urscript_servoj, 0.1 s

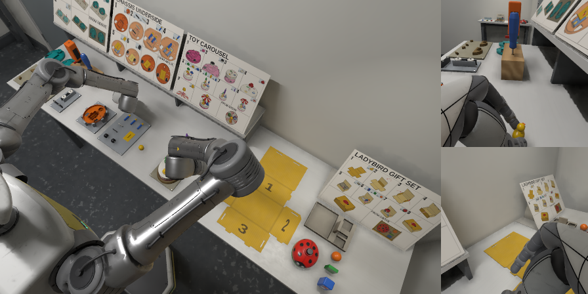R joints 106 46 -122 120 -135 77 7, 606 -198 1045, 54 23 -81, 43 -90 3, 15, tips 15 29 134, 16 73 136, 7 47 80, -11 44 71. L joints 73 45 -110 65 -131 69 1, 712 447 852, 59 17 -79, 27 -96 -1, 5, tips 16 -36 134, 17 -66 135, 7 -48 71, -11 -45 63. Torso joints 824. Base. Camera 201 -449 2015, 41 24 -88, 57 -82 4
servoj([1.8557, 0.7955, -2.1212, 2.0882, -2.3476, 1.3477, 0.1214]) # right
rq_move(219) # right
set_thumb([0.015, 0.029, 0.134]) # right
set_index([0.016, 0.073, 0.136]) # right
set_middle([0.007, 0.047, 0.080]) # right
set_ring([-0.011, 0.044, 0.071]) # right
servoj([1.2657, 0.7893, -1.9252, 1.1374, -2.2925, 1.2126, 0.0091]) # left
rq_move(243) # left
set_thumb([0.016, -0.036, 0.134]) # left
set_index([0.017, -0.066, 0.135]) # left
set_middle([0.007, -0.048, 0.071]) # left
set_ring([-0.011, -0.045, 0.063]) # left
set_torso([0.824])
set_base([0.000, 0.000, 0.0000])

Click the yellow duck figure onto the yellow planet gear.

servoj([1.8556, 0.7955, -2.1213, 2.0890, -2.3480, 1.3484, 0.1222]) # right
rq_move(220) # right
set_thumb([0.015, 0.028, 0.134]) # right
set_index([0.016, 0.072, 0.136]) # right
servoj([1.2747, 0.7989, -1.9293, 1.1731, -2.3012, 1.2186, 0.0238]) # left
rq_move(255) # left
set_thumb([0.017, -0.042, 0.133]) # left
set_index([0.018, -0.060, 0.133]) # left
set_middle([0.007, -0.048, 0.070]) # left
set_ring([-0.011, -0.046, 0.061]) # left
set_base([0.000, 0.000, -0.0004])
